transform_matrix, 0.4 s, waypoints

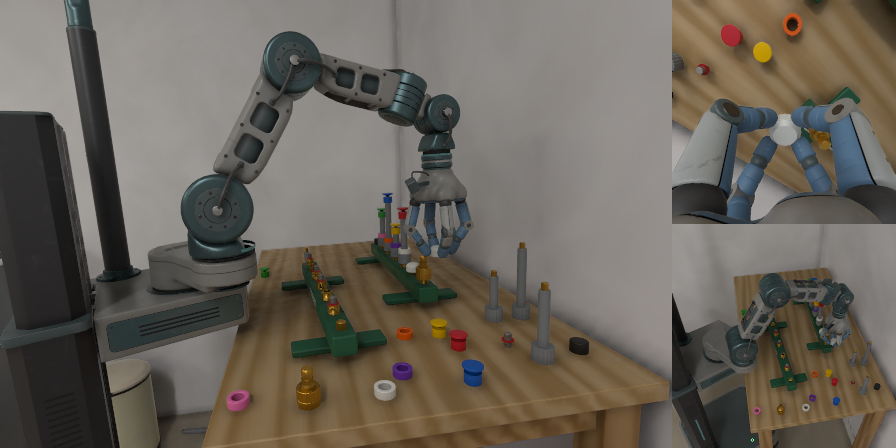R 498 -285 971, 1 -1 -100, 48 88 0, 30, tips 0 -23 157, 24 0 157, 0 26 157, -24 0 157. Base. Camera -65 -806 1150, 52 84 -16, 85 -53 -6
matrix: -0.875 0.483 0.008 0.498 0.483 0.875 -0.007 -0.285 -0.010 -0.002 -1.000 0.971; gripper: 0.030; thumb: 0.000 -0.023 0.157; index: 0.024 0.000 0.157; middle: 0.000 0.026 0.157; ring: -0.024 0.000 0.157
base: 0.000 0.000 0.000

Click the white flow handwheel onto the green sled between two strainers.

matrix: -0.837 0.548 0.004 0.444 0.548 0.837 0.000 -0.141 -0.003 0.002 -1.000 0.983; gripper: 0.016; thumb: 0.000 -0.015 0.153; index: 0.010 0.001 0.151; middle: 0.000 0.011 0.151; ring: -0.009 0.001 0.151
